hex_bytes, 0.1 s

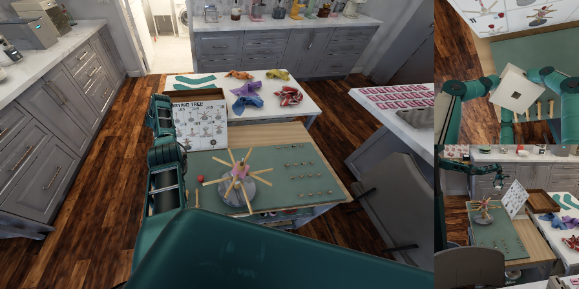R -271 587 540, 0 100 0, 84 0 -55, 50, tips 0 -19 152, 34 20 152, -36 21 152. Base. Head -75 50. Camera 797, 0 77 64, 100 0 0

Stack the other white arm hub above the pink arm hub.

7FF8027AA800800800C3080080080080080080080D800800800800800800800
